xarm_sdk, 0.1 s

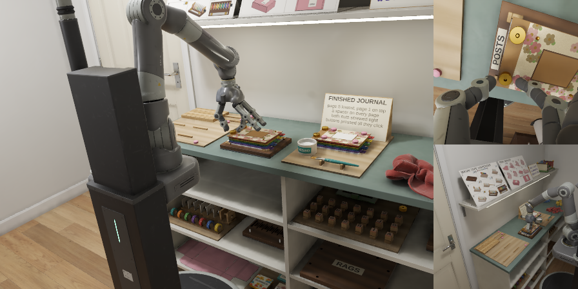R 471 -6 908, 0 0 -100, 18 -98 0, 34, tips 0 -29 176, 30 125 157, 0 28 178, -30 125 157. Base. Camera -722 -909 1435, 71 60 -37, 61 -79 -11
arm.set_servo_cartesian([471.1, -5.7, 908.2, 179.9, 0.0, 10.5])
arm.set_gripper_position(188)
arm.move_thumb(0.0, -29.4, 175.7)
arm.move_index(30.3, 124.8, 156.8)
arm.move_middle(0.0, 27.6, 178.3)
arm.move_ring(-30.3, 124.6, 156.8)
base.move(0.0, 0.0, 0.0)

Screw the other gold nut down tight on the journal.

arm.set_servo_cartesian([471.6, -5.3, 908.2, 179.9, -0.1, 34.5])
arm.set_gripper_position(189)
arm.move_thumb(0.0, -29.5, 175.6)
arm.move_index(30.3, 125.7, 156.6)
arm.move_middle(0.0, 26.8, 178.3)
arm.move_ring(-30.3, 124.7, 156.8)
